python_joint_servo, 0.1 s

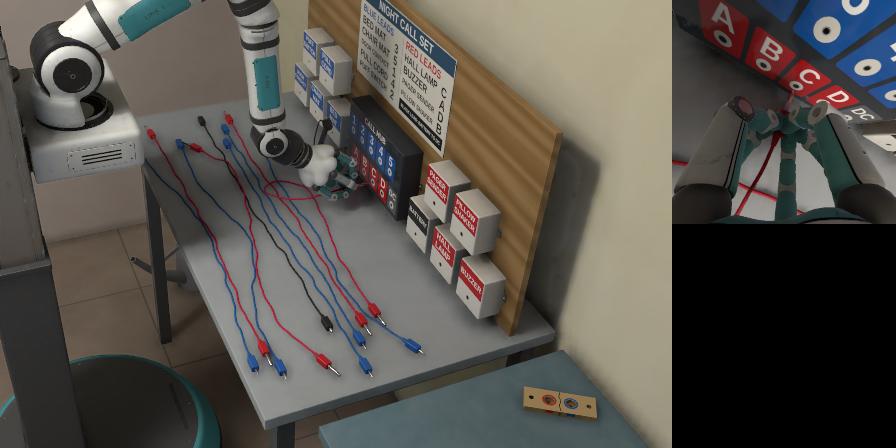R joints 0 57 118 3 -45 108, 648 -13 59, 77 -4 -63, -25 -94 -24, 7, tips 0 -11 139, 5 -2 137, 6 8 139, -3 13 141, -12 -10 141. Torso joints 791. Base. Camera -97 -1507 1201, 35 72 -60, 92 -40 5
arm.servo_j([0.008, 0.992, 2.057, 0.048, -0.793, 1.886])
arm.gripper.move(0.007)
arm.move_thumb(0.000, -0.011, 0.139)
arm.move_index(0.005, -0.002, 0.137)
arm.move_middle(0.006, 0.008, 0.139)
arm.move_ring(-0.003, 0.013, 0.141)
arm.move_little(-0.012, -0.010, 0.141)
torso.move(0.791)
base.move(0.000, 0.000, 0.000)

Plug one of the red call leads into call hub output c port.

arm.servo_j([0.012, 0.992, 2.042, 0.044, -0.778, 1.885])
arm.gripper.move(0.005)
arm.move_thumb(0.000, 0.002, 0.130)
arm.move_index(-0.012, 0.004, 0.121)
arm.move_middle(-0.009, -0.011, 0.120)
arm.move_ring(0.008, -0.012, 0.118)
arm.move_little(0.013, 0.007, 0.118)
